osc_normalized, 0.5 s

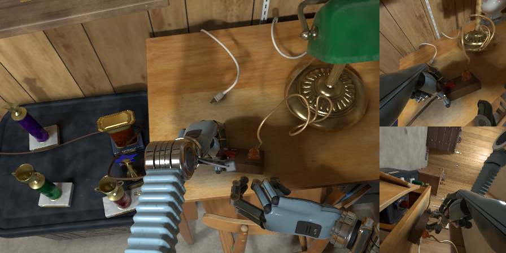R 442 -137 86, 69 -58 -43, 68 72 12, 45, tips 16 58 128, 25 120 127, 6 120 127, -10 63 72, -21 60 63. L 559 -152 32, -42 8 -91, -52 79 31, 46, tips 16 -57 128, 25 -120 127, 7 -120 127, -10 -65 58, -22 -63 51. Camera 366 89 794, 34 -30 -89, -76 -64 -8

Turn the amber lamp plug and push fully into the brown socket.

[-0.045, 0.036, 0.012, 0.003, 0.001, 0.031, 0.20, 0.000, 0.000, 0.000, 0.000, 0.000, 0.000, 0.000, 0.000, 0.000, 0.000, 0.000, 0.000, 0.000, 0.000, 0.000, -0.011, -0.155, -0.015, -0.319, -0.123, -0.404, 0.43, 0.000, 0.000, 0.000, 0.000, 0.000, 0.000, 0.000, 0.000, 0.000, 0.000, 0.000, 0.000, 0.000, 0.000, 0.000]
